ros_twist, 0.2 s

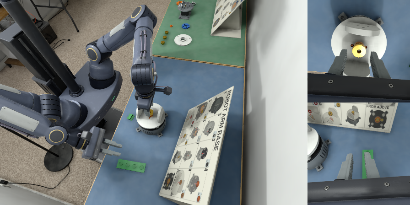R 445 -218 137, 74 27 -62, 35 -94 0, 22. L 472 -1 135, 0 0 -100, 22 -98 0, 45. Base. Camera 728 -330 813, -31 45 -84, 89 45 -9

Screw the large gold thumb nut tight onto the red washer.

right_twist: {linear: {x: 0.000, y: 0.000, z: 0.000}, angular: {x: 0.00, y: 0.00, z: 0.00}}
right_gripper: {position: 0.022}
left_twist: {linear: {x: -0.024, y: 0.011, z: 0.120}, angular: {x: 0.04, y: -0.12, z: 0.00}}
left_gripper: {position: 0.045}
cmd_vel: {linear: {x: 0.000, y: 0.000}, angular: {z: 0.00}}
